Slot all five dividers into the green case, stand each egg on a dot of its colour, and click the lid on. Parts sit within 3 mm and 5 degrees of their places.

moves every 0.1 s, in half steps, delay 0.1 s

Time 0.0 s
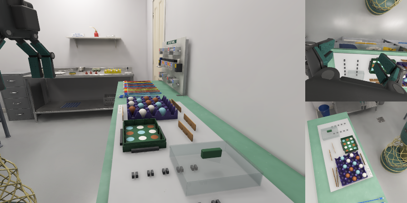C517 R433513325500600500506500600112e331438265

hold
B502500505
B508500516
R502500502 B517500532
R507504505 B524501546
R507504507 B529502558
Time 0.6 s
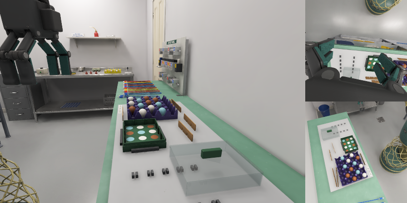C517 R442512336501600500499500600112e341438268

B533502565
B536502567
R500500502 B536502568
B534502565
B529502557
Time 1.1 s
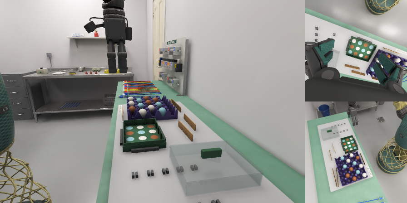C517 R471513383500600500474500597112e389438292

B523501544
R493496497 B516501529
B508500514
R497498494
hold
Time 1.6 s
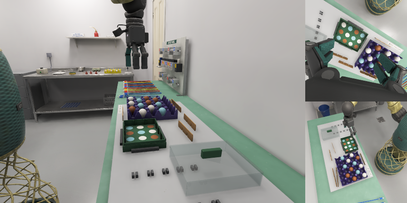C517 R480513408500600500463500593112e414438311

hold
hold
hold
hold
hold
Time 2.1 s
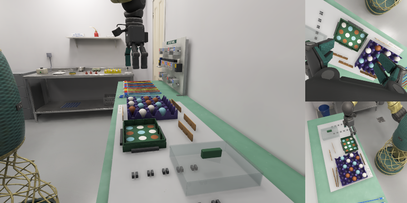C517 R480513408500600500463500593112e414438310

hold
R503482504
R508468511500496500460
R529474542500484500460
R555492574500472500460e551512572
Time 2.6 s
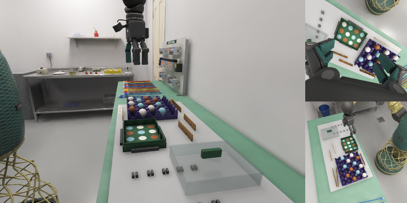C517 R482508409501600500460500592106e413437311

R572506591500466500460e564522591
R577506594500464500478e564526599
R575502593500462500500e560530601
R573502595502462498500e556536604
R575504597502464498500e550540605
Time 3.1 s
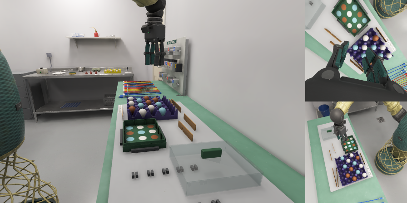C517 R501508433500600500433500574050e429443336

R575504595502464500500e547546612
R575504595502462498500e544550616
R575508595502462498500e539558621
R570526589500464498500e537568620
R565552582500464498500
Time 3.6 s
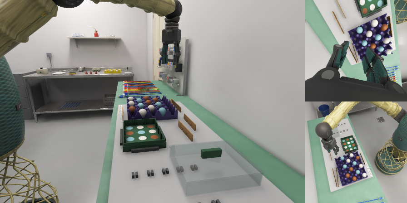C517 R522509459499600500412499547050e441456367

R554580568502462498500
R541598552502462498500
R528610536502464498500
R520616525502464498500e525562514
R513616516500464498500e523558502
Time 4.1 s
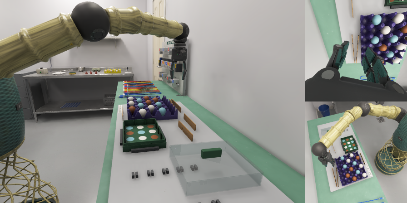C517 R533530473499600500401499517050e449476389

R508610509500466498500e522552496
R503592506502472498500
R500572502502478500500
R500552500500484500500
R500534500500490500500
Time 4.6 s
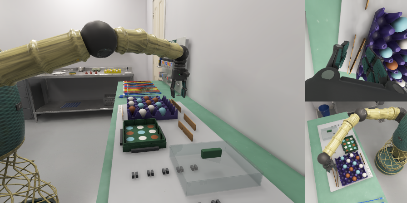C517 R536558476499600500401500487050e454489389

R498516500500494500500
hold
R500498500
hold
hold
hold
